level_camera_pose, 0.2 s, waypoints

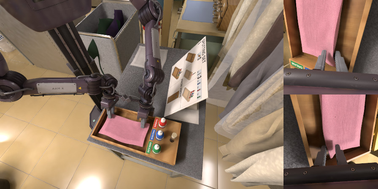R -214 666 320, -13 91 -40, -28 -42 -86, 22. L -28 666 259, -12 91 -40, 28 42 86, 22. Base. Camera 701, -5 83 56, 100 6 0
R446667330487591460472458414022 L493667315488591460528542586022 B500500500

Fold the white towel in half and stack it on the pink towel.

R445667331489594467471465411022 L495667315489594467528535589022
